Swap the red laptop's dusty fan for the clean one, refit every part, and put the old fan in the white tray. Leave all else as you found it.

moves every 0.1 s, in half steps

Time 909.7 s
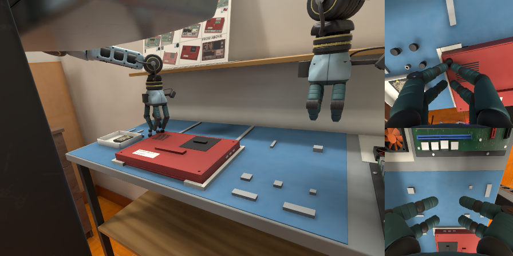C518 R565536350500600501443500418030t519477609i519523609m481523609r481477609e593457282 L463552433492599493567500426002t519510630i519491630m481491630r481509630e399470414

Lt500493497i500512495m500512495r500488495
Lt500498499i500502499m500502499r500498499
Lt500502502i500496502m500497502r500503502
L500502497t500502502
L500508497t500501501
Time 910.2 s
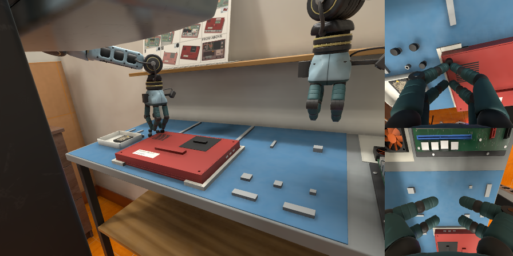C518 R565536350500600501443500418030t519477609i519523609m481523609r481477609e593457282 L463552433492599493567500426001t519509631i519492630m481492631r481509631e399470414

L498512499
L498516499m500499500
L498516499
L498514499
L498514499
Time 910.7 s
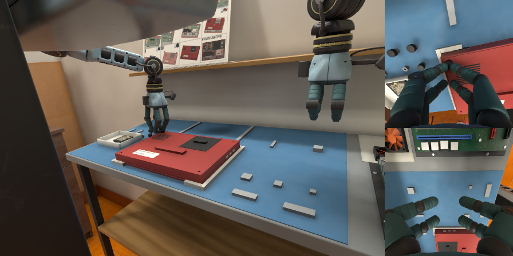C518 R565536350500600501443500418030t519477609i519523609m481523609r481477609e593456282 L463554433493599493567500426002t519509631i519491631m481490631r481510631e399470414

L498514499
L498514499i500499501
Lt500501501
hold
Lt500502501
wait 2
L497502497t501513501i500488501m500490500r500510500
